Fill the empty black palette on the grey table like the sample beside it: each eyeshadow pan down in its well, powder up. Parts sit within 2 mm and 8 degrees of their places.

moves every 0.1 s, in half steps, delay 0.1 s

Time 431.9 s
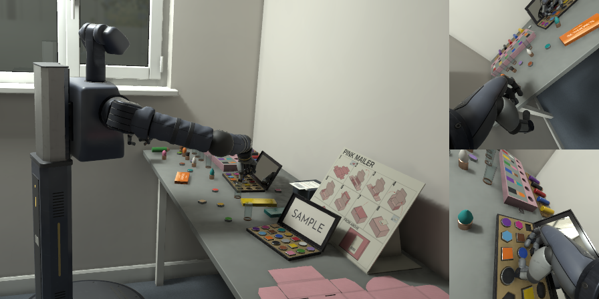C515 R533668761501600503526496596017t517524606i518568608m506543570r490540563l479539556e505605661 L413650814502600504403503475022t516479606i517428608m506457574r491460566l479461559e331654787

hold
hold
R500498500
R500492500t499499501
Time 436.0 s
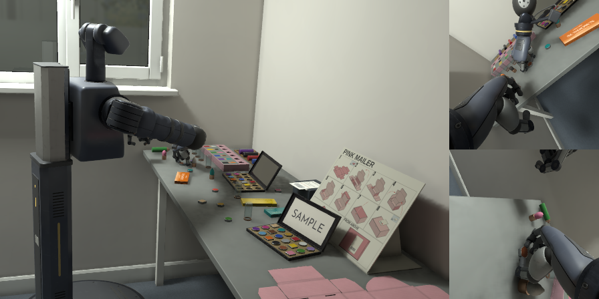C515 R464671816519595524428497570013t517526606i518564608m506543574r491540566l478539559e480613712 L413650814502600504403503475022t516479606i517428608m506457574r491460566l479461559e331654787

Rt500502500i500498500m500500497r500500497
Ri500497500l500500498
hold
R501490498
R501478493e515482495
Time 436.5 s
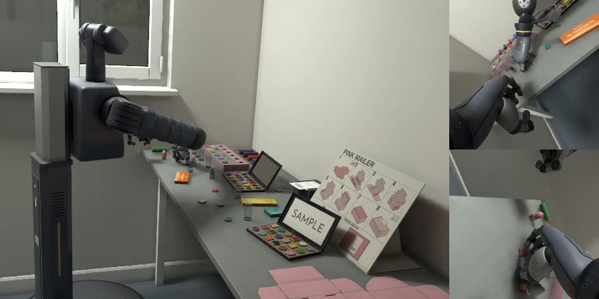C515 R464671816519595524428497570011t517527606i518564608m506543571r490540563l479539557e480613712 L413650814502600504403503475022t516479606i517428608m506457574r491460566l479461559e331654787

R502466473500504500500
R503462447500506500500
R510464421502508501500
R518468405500506500500
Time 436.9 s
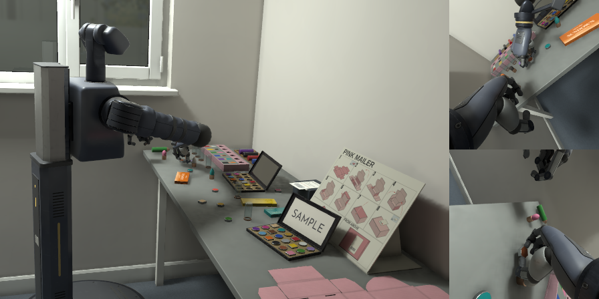C515 R464665811520595524430497571011t517527607i518564608m506543571r490540563l479539556e487608707 L413651815502600504403503475022t516479606i517428608m506457574r491460566l479461559e331654787

R531472400e560474409
R541476401499500502500e552478402
R555482405499496502500e541486406
R564486410499492502500
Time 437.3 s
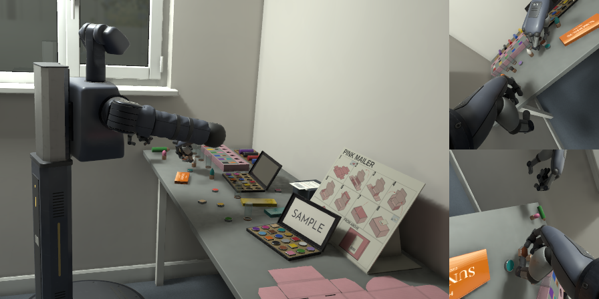C515 R470659790521595524432497573011t517527607i518564608m506543571r490540563l479539556e500604687 L413651815502600504403503475022t516479606i517428608m506457574r491460566l479461559e331654787

R572490417499492502500
R576494421499492502500
R579496423500496500500
R581496424500502500500e507492421
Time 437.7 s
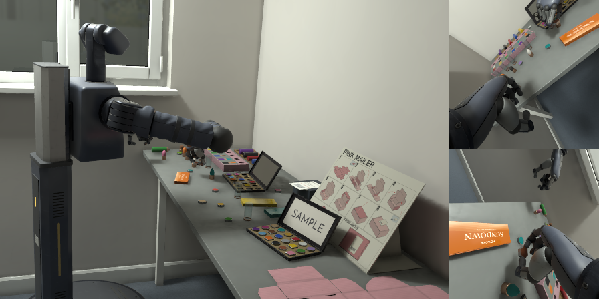C515 R485656772519595525428496570011t517527607i518564608m506543571r490540563l479539556e505603667 L413650814502600504403503475022t516479606i517428608m506457574r491460566l479461559e331654787

R584498427498506499500
R587500430498508499500
R589504437499508502500
R594504443499506502500
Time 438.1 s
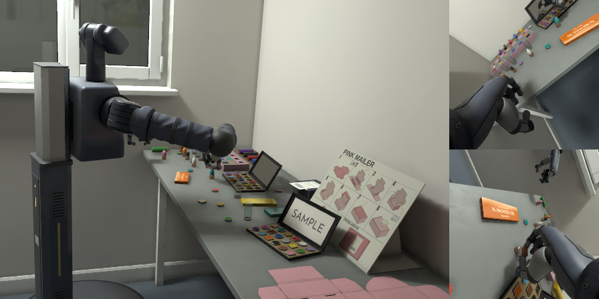C515 R502656756520595524431497572011t517527607i518564608m506543571r490540563l479539556e505603651 L413650814502600504403503475022t516479606i517428608m506457574r491460566l479461559e331654787

R597510449e497502476
R593518456498498499500e498504490
R570532471500496500500e497514503
R540544484500496500500
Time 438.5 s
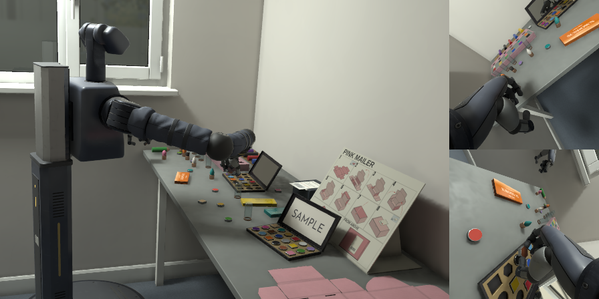C515 R522658744520595523432496573011t517527607i518564608m506543571r490540563l479539556e504604644 L413650814502600504403503475022t516479606i517428608m506457574r491460566l479461559e331654787

R518538494
R506524500
hold
hold
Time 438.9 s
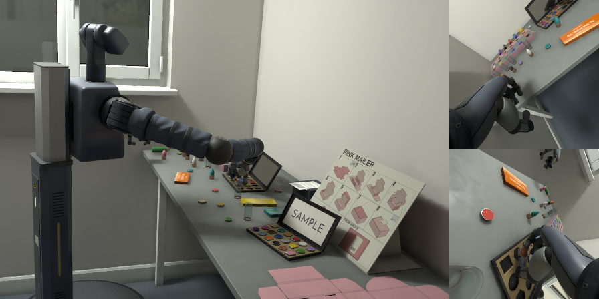C515 R528666742519595524431496572011t517527607i518564608m506543571r490540563l479539556e504607646 L413650814502600504403503475022t516479606i517428608m506457574r491460566l479461559e331654787

hold
R500500500
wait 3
R501504498500498500500
R503508500500496500500
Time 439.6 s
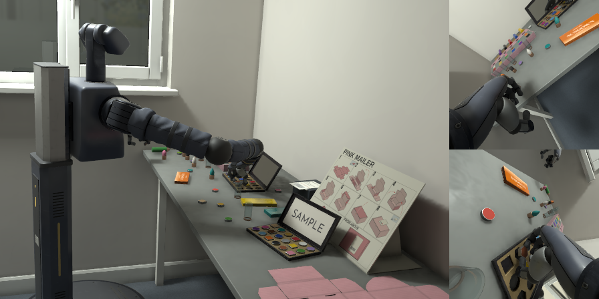C515 R528666742520595524431496572011t517527607i518564608m506543571r490540563l479539556e504607646 L413650814502600504403503475022t516479606i517428608m506457574r491460566l479461559e331654787

R503510500
R500508500
hold
hold
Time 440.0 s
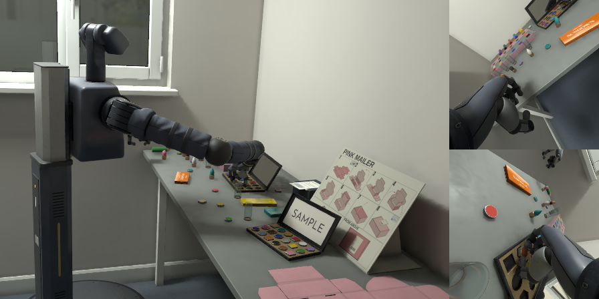C515 R528668742519595524429496571011t517527607i518564608m506543571r490540563l479539556e504608647 L413651814502600504403503475022t516479606i517428608m506457574r491460566l479461559e331654787

R500500500
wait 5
R498498499
R498498496
R500500497
hold
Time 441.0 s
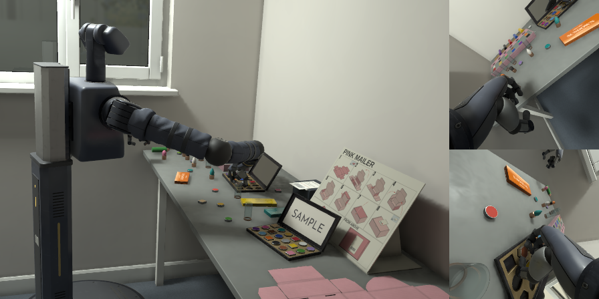C515 R528668742519595524429496571011t517527607i518564608m506543571r490540563l479539556e504608646 L413651814502600504403503475022t516479606i517428608m506457574r491460566l479461559e331654787

hold
hold
Ri500499500
Rt501500500i500499500
Rt500498500i500502500
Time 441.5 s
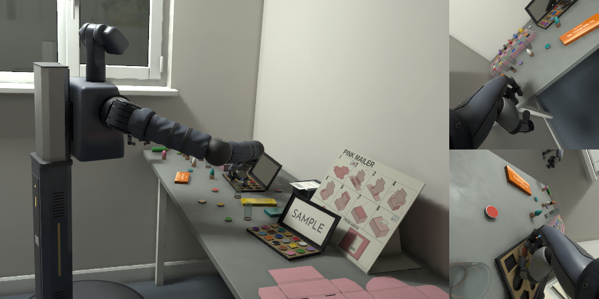C515 R528668742519595524429496571012t517527607i518564608m506543571r490540563l479539556e504609646 L413650814502600504403503475022t516479606i517428608m506457574r491460566l479461559e331654787

Rt500496501i500503500
Rt499495501i500504499
Rt499496500i499506500m500500501r500500501l500500501
Rt499499499m500500502r500500502l500500502
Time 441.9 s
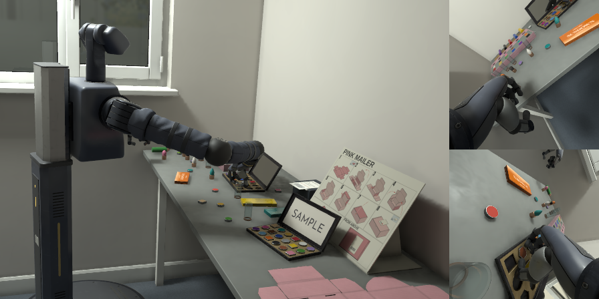C515 R528668742519595524429496571018t517523607i517568608m506543571r490540563l479539556e504609646 L413650814502600504403503475022t516479606i517428608m506457574r491460566l479461559e331654787

Rt500501499m500500503
Rr500500502l500500502
R500496500
R500492500i500500499
R500484500
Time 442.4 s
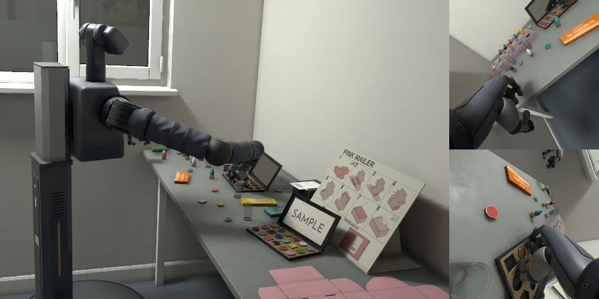C515 R528668742519595524429496571020t517523606i517571608m506543574r490540565l478539559e504608646 L413650814502600504403503475022t516479606i517428608m506457574r491460566l479461559e331654787

R497472497
R495458493
R483448480500498500500
R465442464500496500500e497466448
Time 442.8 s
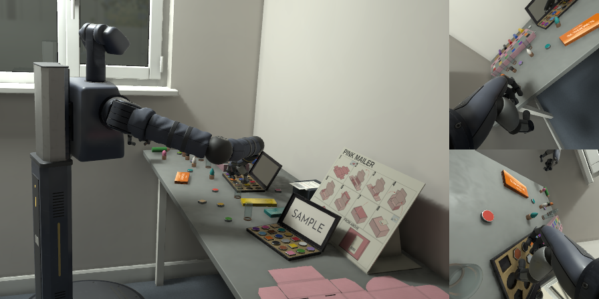C515 R528662741519595524429496571019t517523606i517571607m506543574r490540566l478539559e504606645 L413651814502600504403503475022t516479606i517428608m506457574r491460566l479461559e331654787

R451450447500496500500e490466428
R444462433500496500500
R445480426
R449494422
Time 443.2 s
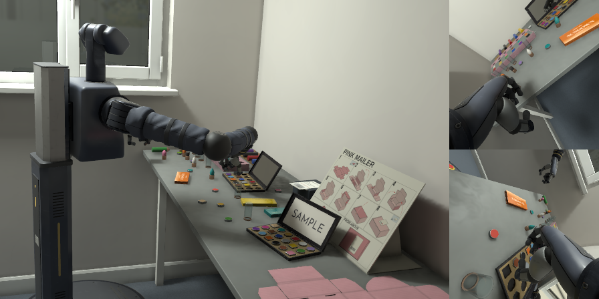C515 R518651731519595525428497569019t517523606i517571607m506543574r490540566l478539559e502600631 L413650814502600504403503475022t516479606i517428608m506457574r491460566l479461559e331654787

R451508419
R453524420
R454532421
R455532424
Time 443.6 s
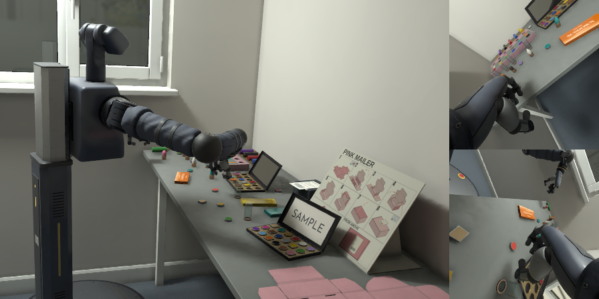C515 R507653714519595525427497569019t517523606i517571607m506543574r490540566l478539559e494598613 L413650814502600504403503475022t516479606i517428608m506457574r491460566l479461559e331654787

R453526423499498502500
R449518422499496502500
R455522435500494500500
R473540458
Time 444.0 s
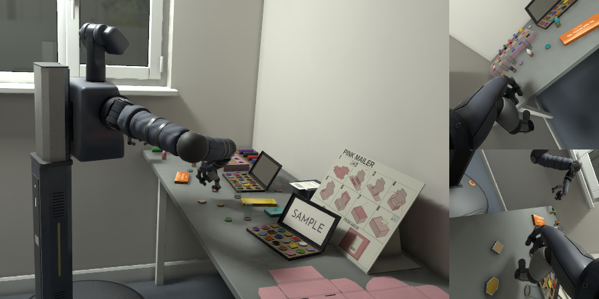C515 R497658697519595525427497568019t517523606i517571607m506543574r490540566l478539559e483593599 L413650814502600504403503475022t516479606i517428608m506457574r491460566l479461559e331654787

R487544481
R497534495
R498518499
hold
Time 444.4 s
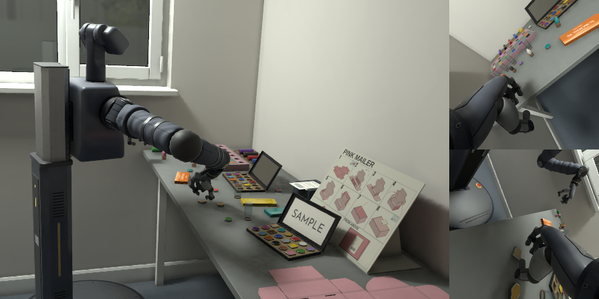C515 R493666691518595525425497566019t517523606i517571607m506543574r490540566l478539559e480593596 L413651814502600504403503475022t516479606i517428608m506457574r491460566l479461559e331654787

hold
hold
hold
hold
R500514500t501505500i501495500
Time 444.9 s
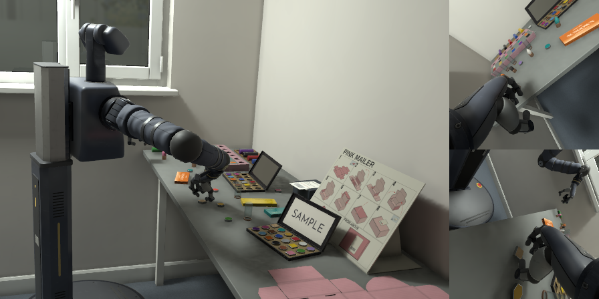C515 R493667691518595525425497566019t517523606i517571607m506543574r490540566l478539559e480593596 L413650814502600504403503475022t516479606i517428608m506457574r491460566l479461559e331654787

R502526501
R502524501
R500510500i500496500
Rt500501500i500496501
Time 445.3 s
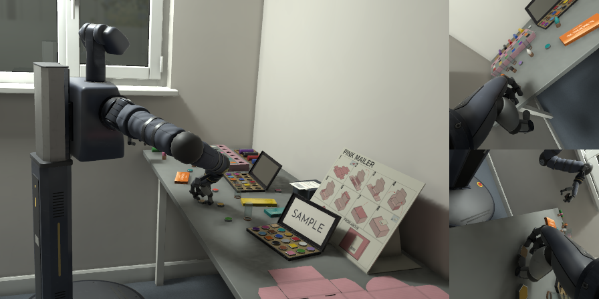C515 R493671691518595525425497566013t517527606i518567607m506543574r490540566l478539559e481594597 L413650814502600504403503475022t516479606i517428608m506457574r491460566l479461559e331654787

Rt500502500i500496500
Rt500499500i500499500
Ri500500499m500500499r500500499l501500499
Rt500502499i500498499m500500498r500500498l501500498
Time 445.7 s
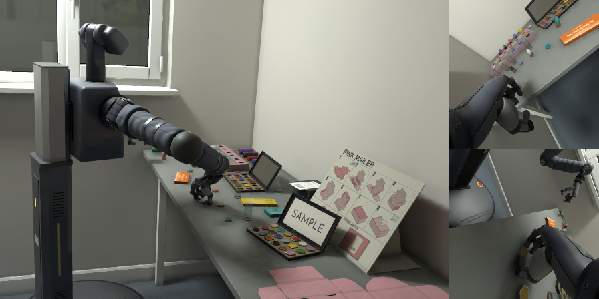C515 R493671691518595525425497566011t517528607i518564608m506543574r490540566l478539559e481594597 L413650814502600504403503475022t516479606i517428608m506457574r491460566l479461559e331654787

hold
Rm500500498r500501498l500500498
R502490501t500501500
R502476504m500501498
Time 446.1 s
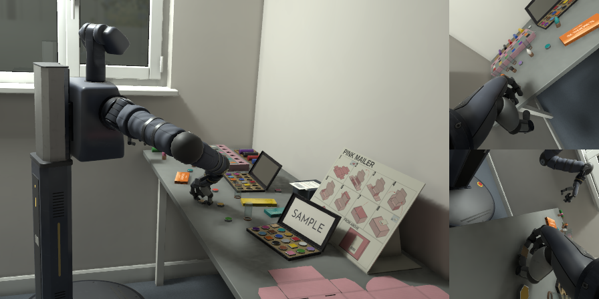C515 R493671691518595525425497566010t517529606i518564608m506543572r490540563l479539557e481594597 L413650814502600504403503475022t516479606i517428608m506457574r491460566l479461559e331654787

R509462521500504500500
R516460543500506500500e521502521
R528472569500510500500e539516544
R538484588500512500500e550524561
